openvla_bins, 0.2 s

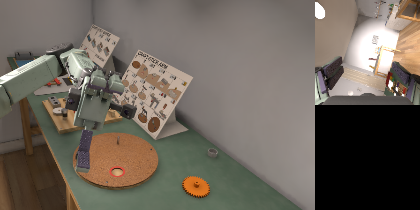R -89 36 348, 26 32 -91, -33 91 23, 120. Base. Camera 560, 13 -89 -44

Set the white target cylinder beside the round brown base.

100 122 135 136 190 54 255 128 128 128
